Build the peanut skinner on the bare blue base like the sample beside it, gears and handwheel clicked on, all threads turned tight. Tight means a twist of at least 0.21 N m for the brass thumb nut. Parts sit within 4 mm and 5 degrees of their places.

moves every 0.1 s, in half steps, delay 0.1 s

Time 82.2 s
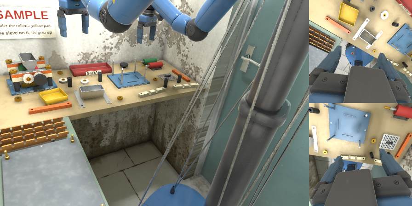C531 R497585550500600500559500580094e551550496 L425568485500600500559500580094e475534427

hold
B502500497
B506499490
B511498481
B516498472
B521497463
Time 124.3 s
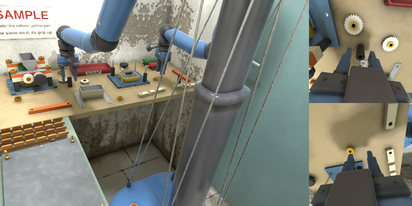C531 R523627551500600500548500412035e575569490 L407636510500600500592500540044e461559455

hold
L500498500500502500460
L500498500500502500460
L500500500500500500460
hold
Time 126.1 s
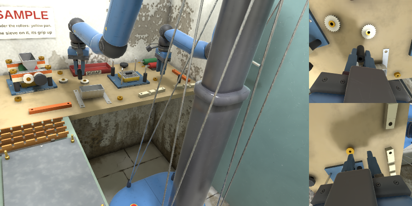C531 R523627550500600500548500412035e575569490 L422624514500600500599500511020e471564451

L594458521499566498500
L594458521499566498500
L595458523500568500500
L597456521500566500500
L594458521499562498500
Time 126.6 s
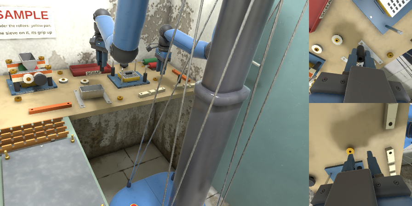C531 R523627551500600500548500412035e575569490 L448612520499600500586501450020e481566448

L589464520499556498500
L577472519499546498500
L553494513499530498500
L526516508502514499500
L508516501502506499500
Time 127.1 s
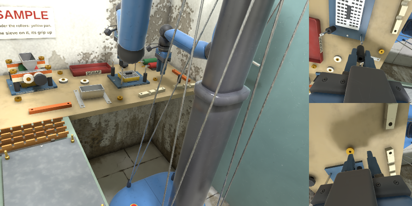C531 R523627551500600500548500412035e575569490 L470604525499600499554500416020e486566450

hold
hold
L500500500
hold
L500504500
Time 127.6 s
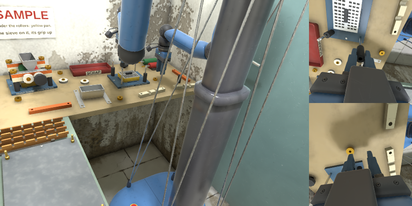C531 R523627550500600500548500412035e575569490 L471607526500600500552500414020e486566449

L498508501
L497508500
L499508498
L502508499
L502508499
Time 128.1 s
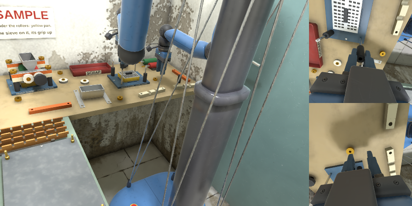C531 R523627551500600500548500412035e575569490 L471609526500600500552500414020e486566449

L500510500
L500510500
L500508500
L500508500
hold
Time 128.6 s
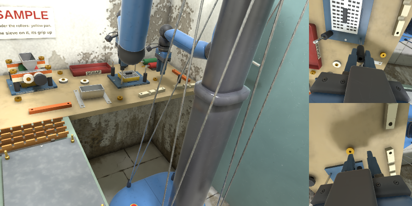C531 R523627551500600500548500412035e575569490 L471611526500600500552500414020e486566449

hold
hold
L500520500
L500542500
L499550498
L499550498
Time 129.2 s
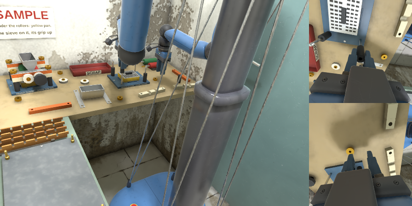C531 R523627550500600500548500412035e575569490 L471617526500600500552500414020e486566448

L502550499
L500550500
L500546500
L500536500
L500520500
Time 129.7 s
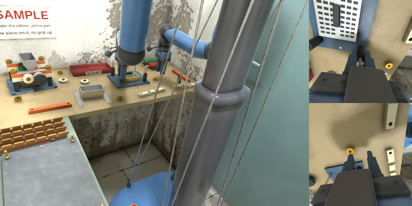C531 R523627551500600500548500412035e575569490 L471631526500600500552500414020e486567448

hold
hold
hold
L500500500500498500513
hold
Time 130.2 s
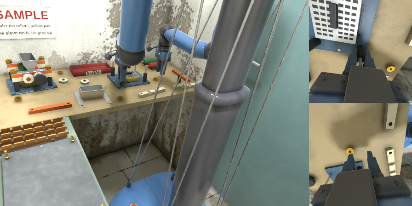C531 R523627551500600500548500412035e575569490 L471633526500600500552500415020e486567448

L500498500500500500500
hold
hold
hold
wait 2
R522496506500506500510 L500472500
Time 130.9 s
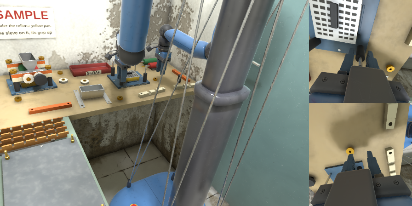C531 R523627551500600500548500412035e575569490 L471633526500600500552500415033e486567448

R545492513500514500500 L500442500
R566490520500522500500 L500424497
R579488525500526500500 L500420493
R584486524500528500500 L495428484
R581488524500528500500 L488442474
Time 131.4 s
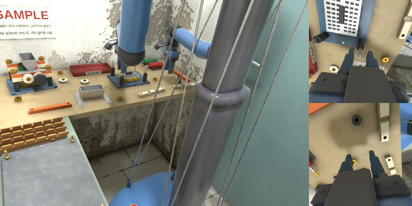C531 R537625555500600500534500406045e579569487 L471618525500600500552500415033e486567447

R569494521502524499500 L481462462500504500500
R553504517500520497500 L478480451500512500500
R530516510 L475498441498532501500
R512522503500504500500 L473514435497552500500
R506516501 L471526436499568498500
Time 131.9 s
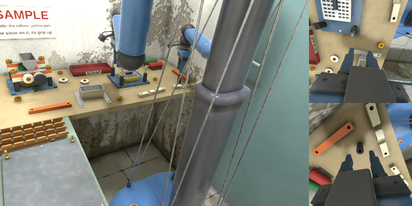C531 R553625560500600500515500401045e581569485 L466609513499600500541500409033e487568438

L473530438500576500500
R500500500502500499500 L472534433500578500500
L472534433500574500500
L475530441501554502500
L479524453500534503500
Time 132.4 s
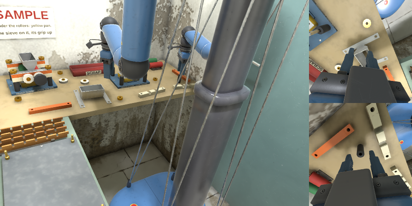C531 R554627560500600500514500401045e582569485 L458617495501600500473500404033e491569424

L488514474498516501500
hold
R498500501
L501500502500500500500
hold
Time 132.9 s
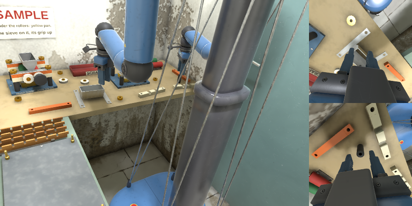C531 R554627560500600500514500401045e582569485 L455621489500600500459500409033e494569419

hold
R500516500
R500536500
R500540500
R500536500
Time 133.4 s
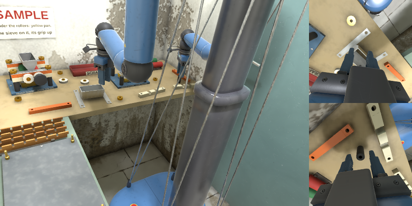C531 R554634560500600500514500401045e581569485 L455621489500600500459500409033e494569419

R500522500
hold
hold
R500498500500500500460
R500498500500500500460
R500500500500500500460
